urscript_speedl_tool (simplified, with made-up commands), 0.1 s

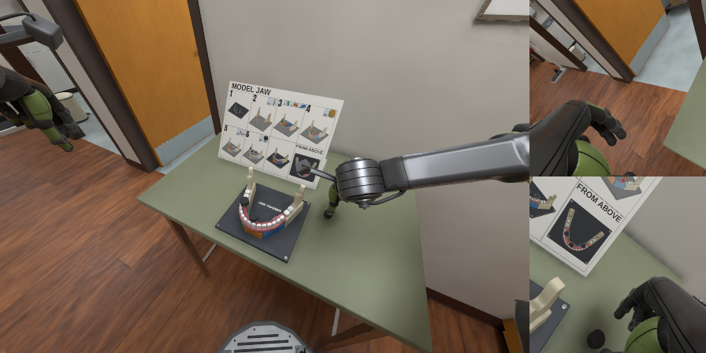R 192 417 319, 0 100 0, 46 0 89, 25, tips 15 19 125, 15 74 125, 7 44 74, -10 40 66, -21 39 59. L -388 198 312, -1 100 1, 54 2 -84, 40, tips 15 -19 125, 24 -74 126, 6 -74 125, -10 -40 66, -22 -39 59. Base. Head -3 44. Camera 1354, 0 70 72, 100 0 0

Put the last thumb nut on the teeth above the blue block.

right: speedl(in_tool([0.003, -0.004, 0.069, 0.00, 0.00, 0.00]), a=5)
right: rq_move(193)
right: set_thumb([-0.002, 0.023, 0.001])
right: set_index([0.000, 0.000, 0.000])
right: set_middle([0.000, 0.000, 0.000])
right: set_ring([0.000, 0.000, 0.000])
right: set_little([0.000, 0.000, 0.000])
left: speedl(in_tool([0.000, 0.000, 0.000, 0.00, 0.00, 0.00]), a=5)
left: rq_move(149)
left: set_thumb([0.000, 0.000, 0.000])
left: set_index([0.000, 0.000, 0.000])
left: set_middle([0.000, 0.000, 0.000])
left: set_ring([0.000, 0.000, 0.000])
left: set_little([0.000, 0.000, 0.000])
set_base([0.000, 0.000, 0.00])
set_head([0.00, 0.00])
